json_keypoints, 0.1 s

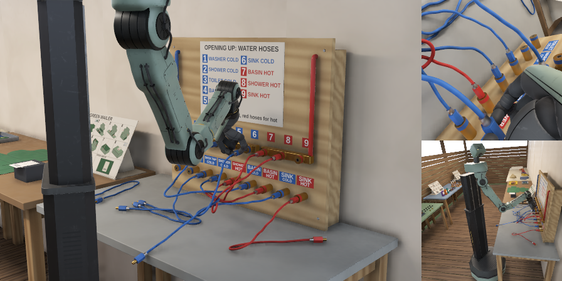R 493 464 239, 59 -8 -81, -42 82 -39, 5, tips 22 39 128, 24 70 130, 8 55 74, -14 52 66. Base. Camera -115 -1353 683, 26 95 -20, 96 -26 -1
{"arm": {"points": [422.8, 474.3, 336.1, 498.4, 454.2, 244.3, 487.9, 474.5, 234.5], "thumb": [22.5, 38.6, 128.5], "index": [24.4, 70.1, 130.0], "middle": [8.0, 54.9, 73.8], "ring": [-13.7, 52.4, 65.6]}, "base": [0.0, 0.0, 0.000]}

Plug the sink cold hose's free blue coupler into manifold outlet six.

{"arm": {"points": [427.4, 478.3, 336.2, 501.8, 460.2, 243.3, 493.4, 476.5, 235.5], "thumb": [23.2, 47.4, 124.9], "index": [26.3, 60.1, 124.0], "middle": [8.0, 54.5, 74.2], "ring": [-13.6, 52.5, 65.8]}, "base": [0.1, 0.0, 0.000]}
